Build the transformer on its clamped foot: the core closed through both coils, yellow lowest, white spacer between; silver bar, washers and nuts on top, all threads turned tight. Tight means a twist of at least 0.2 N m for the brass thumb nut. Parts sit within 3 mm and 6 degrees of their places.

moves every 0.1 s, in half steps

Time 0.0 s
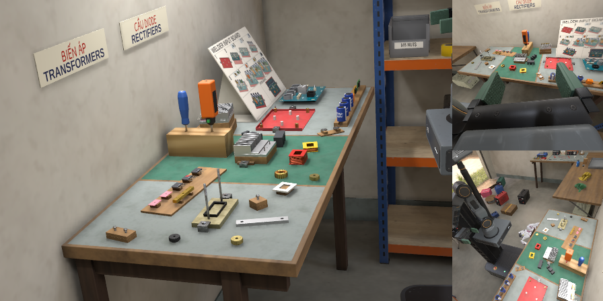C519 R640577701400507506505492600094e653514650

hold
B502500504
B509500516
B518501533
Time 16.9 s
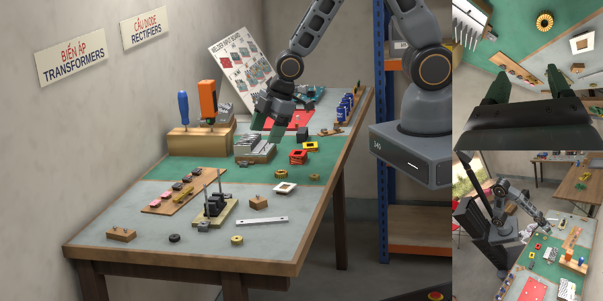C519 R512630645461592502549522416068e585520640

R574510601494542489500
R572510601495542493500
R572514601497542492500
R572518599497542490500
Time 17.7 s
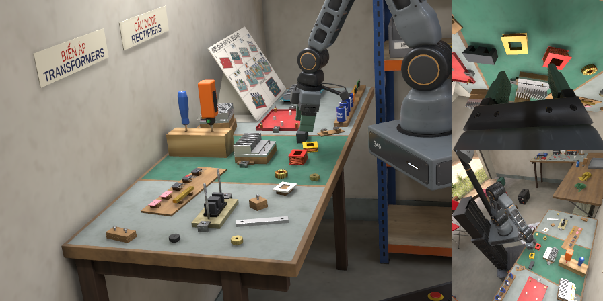C519 R542639684485598508500508400068e591520653

R540558545487518476500
R524556527489514481500
R512544513494510487500
R505530505497506492500
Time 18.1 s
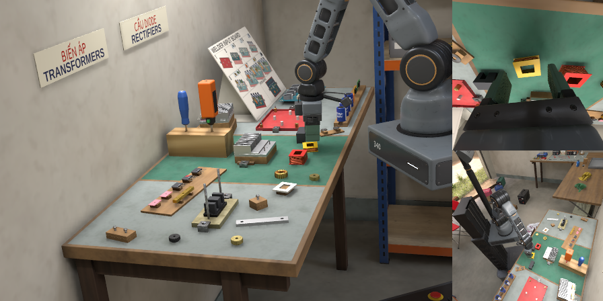C519 R546649689497600502491502400068e583526663

R502516502497502496500
R500506500
hold
hold
hold
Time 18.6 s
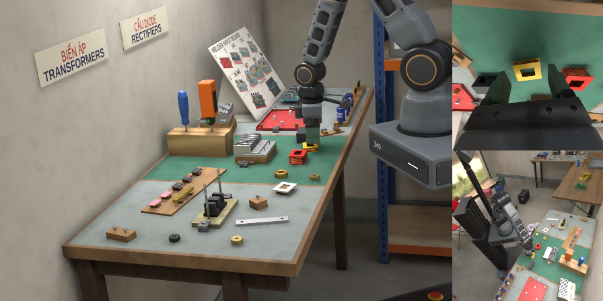C519 R546651689498600502491501400068e581527664

R498512500500500498500
R498524500497500496500
R498530500497500496500
R500526500
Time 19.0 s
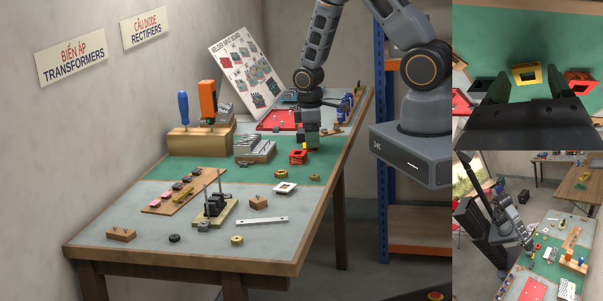C519 R546655689500600500491500400068e578530666

R500520500
R500514500
R500508500
hold
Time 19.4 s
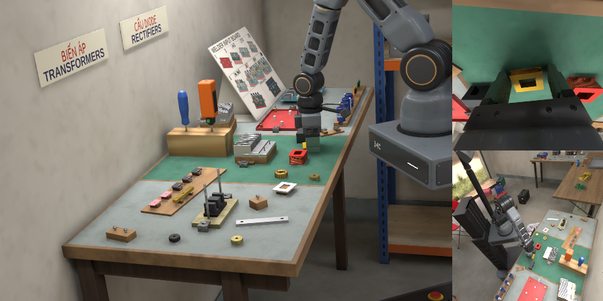C519 R546658689500600500491500400068e575532668

hold
R500500500500500500477
hold
hold
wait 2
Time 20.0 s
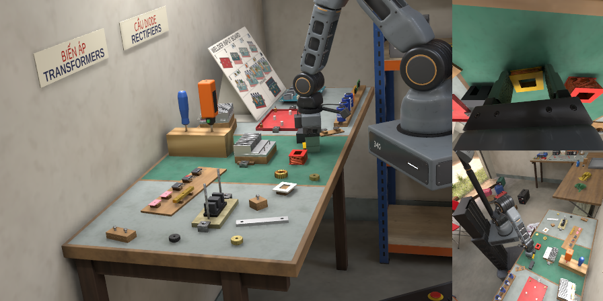C519 R546658689500600500491500400055e575532668

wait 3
R500500500500500500492
hold
hold
R500474500500498502500
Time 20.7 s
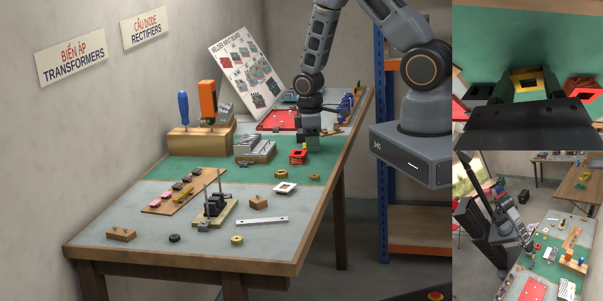C519 R546658689500600500491500400052e575532668

R496444499503496506500
R488414489512488516500
R477400477520480526500
R460402455521474534500
